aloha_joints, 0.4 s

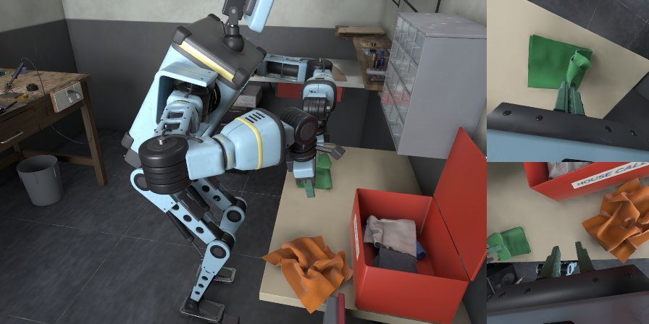R joints 110 83 -74 128 -87 75 43, 429 -333 151, 21 25 -94, 6 -97 -24, 30. L joints 118 2 -95 96 81 -99 101, 435 -26 78, 10 24 -97, -13 97 22, 3. Torso joints 338. Base. Camera 430 -1146 672, -19 85 -49, 97 22 0
[2.064, 0.033, -1.657, 1.677, 1.420, -1.734, 1.769, 0.03, 1.924, 1.447, -1.293, 2.230, -1.517, 1.315, 0.749, 0.27, 0.338, 0.000, 0.000, 0.000]

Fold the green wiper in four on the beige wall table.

[2.063, 0.003, -1.662, 1.647, 1.417, -1.744, 1.765, 0.00, 1.924, 1.448, -1.293, 2.230, -1.516, 1.314, 0.748, 0.27, 0.338, 0.000, 0.000, 0.000]
